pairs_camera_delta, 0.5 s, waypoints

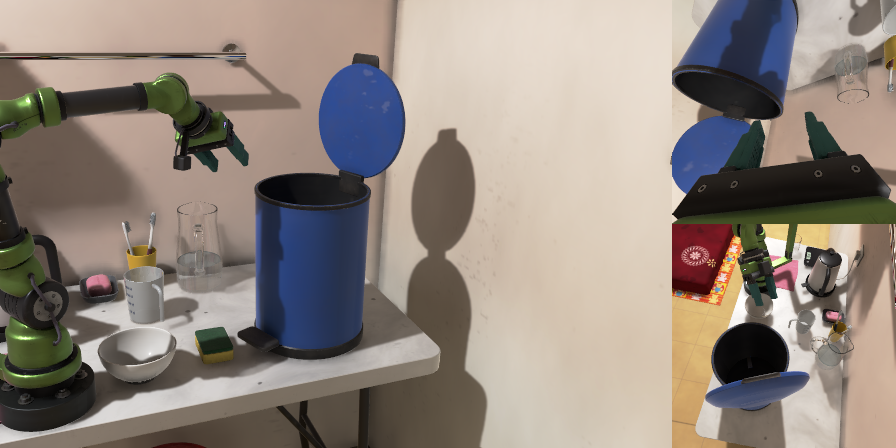R -216 -127 1299, 33 45 83, -94 15 29, 58. Camera 747, 4 -94 -34

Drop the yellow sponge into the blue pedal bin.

position x=-50 y=+122 z=+18 rotation rx=-17.9 ry=-13.1 rz=+0.4 grip=+28
